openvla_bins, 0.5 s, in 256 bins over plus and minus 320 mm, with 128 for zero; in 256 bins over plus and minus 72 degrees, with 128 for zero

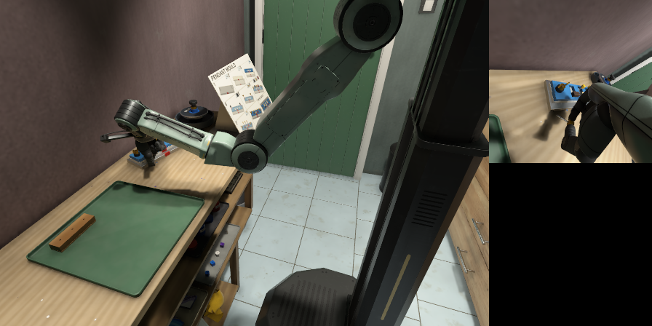R -318 -3 1032, 14 82 55, -17 -53 83, 0, tips 22 41 128, 25 68 130, 8 53 81, -13 50 71. Base. Camera 585, -2 -84 -54

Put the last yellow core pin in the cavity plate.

125 130 115 142 95 72 1 128 128 128 128 128 128 128 128 128 128 128 128 128 128 128
